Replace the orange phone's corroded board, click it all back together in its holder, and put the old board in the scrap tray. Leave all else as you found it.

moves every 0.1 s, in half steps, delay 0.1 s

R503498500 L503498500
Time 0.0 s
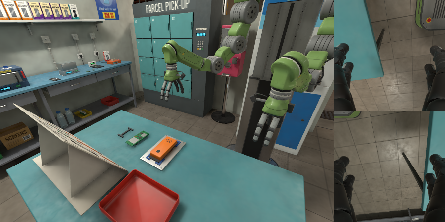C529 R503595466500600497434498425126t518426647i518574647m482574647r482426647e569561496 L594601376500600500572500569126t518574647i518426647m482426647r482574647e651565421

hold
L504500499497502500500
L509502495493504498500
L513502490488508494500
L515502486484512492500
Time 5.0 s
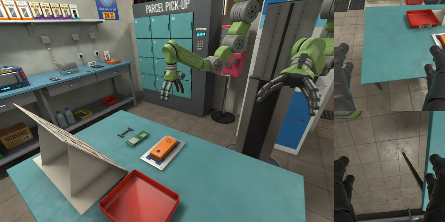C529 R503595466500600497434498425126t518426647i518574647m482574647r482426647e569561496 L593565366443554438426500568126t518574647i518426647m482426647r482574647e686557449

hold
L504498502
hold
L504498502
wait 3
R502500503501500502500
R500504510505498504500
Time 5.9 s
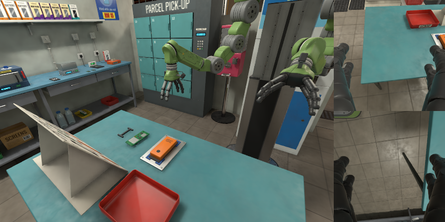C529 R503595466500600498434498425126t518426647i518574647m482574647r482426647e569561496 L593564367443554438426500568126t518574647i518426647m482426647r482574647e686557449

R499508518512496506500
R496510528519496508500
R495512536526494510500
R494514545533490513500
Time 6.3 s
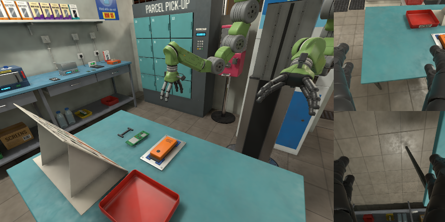C529 R502597471496600508436503424126t518426647i518574647m482574647r482426647e570562496 L593564367443554438426500568126t518574647i518426647m482426647r482574647e686557449

R490510553538488516500
R488504560543486520500
R485496562550482522500
R480484563557478525500
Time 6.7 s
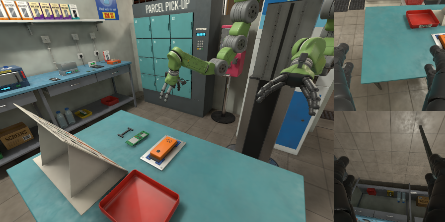C529 R499599484482592535442518421126t518426647i518574647m482574647r482426647e575565496 L593564367443554438426500568126t518574647i518426647m482426647r482574647e686557449

R478468560561474526500
R476452551566472527500
R475436537572466531500
R475422517574460531500
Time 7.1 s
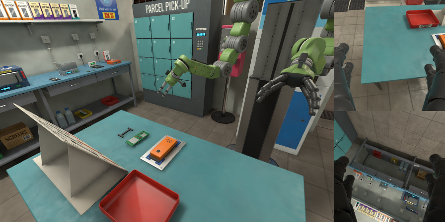C529 R493591496457564564451544424126t518426647i518574647m482574647r482426647e582569496 L593564367443554438426500568126t518574647i518426647m482426647r482574647e686557449

R475408491577456531500
R481402462576452533500
R489404433571446534500
R498412406563442532500
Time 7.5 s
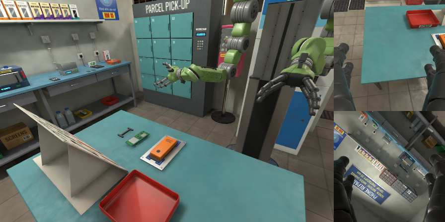C529 R487571492426514566461571442126t518426647i518574647m482574647r482426647e591572498 L593564367443554438426500568126t518574647i518426647m482426647r482574647e686557449

R508422385555438529500
R518424373549436528500
R529418364548436529500
R544410357552438531500
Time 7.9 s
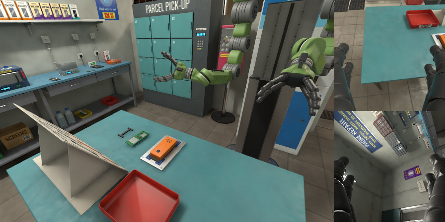C529 R488553467406478527468584457126t518426647i518574647m482574647r482426647e600575504 L593564366443554438426499568126t518574647i518426647m482426647r482574647e686557449

R558406352558440533500 L501498502499500498500
R570414355562444535500
R582432361564448534500 L501500502500500500500
R590454371566452533500
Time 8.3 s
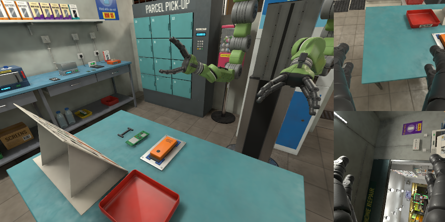C529 R500534434413457475461590480126t518426647i518574647m482574647r482426647e605575507 L593564366443555438426500568126t518574647i518426647m482426647r482574647e686557449

R594476380569456530500 L503498500
R594498395569460528500
R593516414568464526500
R584530433568470523500e515450519
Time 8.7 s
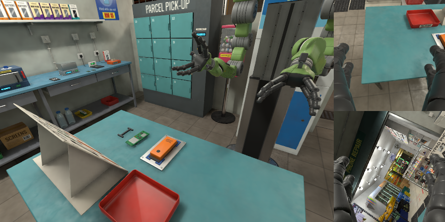C529 R520531408435465432445583510126t518426647i518574647m482574647r482426647e607571509 L593565366443555438426500568126t518574647i518426647m482426647r482574647e686557449

R572542452567476522500e509478511 Le499504498
R562564462579480520500e507490510 Le499506498
R548574481579488517500
R536564500565492516500
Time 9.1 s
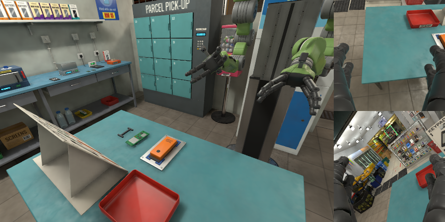C529 R534542398451495413430562536126t518426647i518574647m482574647r482426647e610563513 L593564366443554438426500568126t518574647i518426647m482426647r482574647e686558449

R525554513557494515500
R518548524553496513500 L502498503
R513542533549500511500
R505538539546502510500e501496502
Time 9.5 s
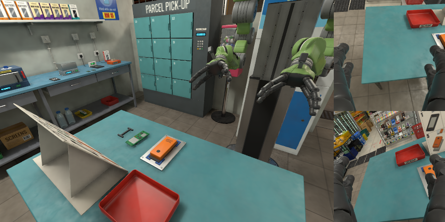C529 R539555402452526416424536554126t518426647i518574647m482574647r482426647e611560515 L593565366443555438426500568126t518574647i518426647m482426647r482574647e686558449

R500532540542504508500e501496502
R498524540536506508500
R496518538532506506500
R497514535526506505500
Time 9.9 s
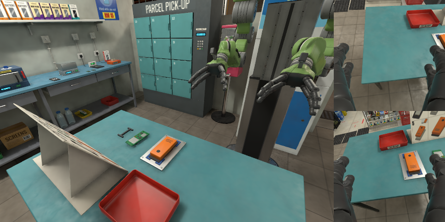C529 R539562410447545428424513564126t518426647i518574647m482574647r482426647e612559516 L593565366443555438426500568126t518574647i518426647m482426647r482574647e686558449

R498508530521504504500
R498506524516504505500
R496504518512504503500
R499500511
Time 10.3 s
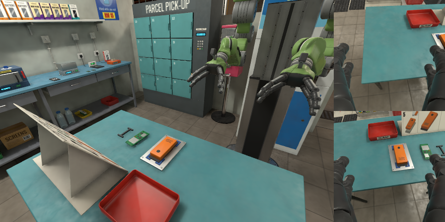C529 R538565416444553437426501567126t518426647i518574647m482574647r482426647e612558517 L593565366443555438426500568126t518574647i518426647m482426647r482574647e686558449

hold
hold
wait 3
R504498502
hold
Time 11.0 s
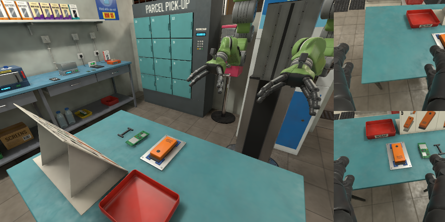C529 R538565417443554438426500568126t518426647i518574647m482574647r482426647e612557516 L593565366443555438426500568126t518574647i518426647m482426647r482574647e686558449

hold
hold
B502498501
B506491502
B512482504
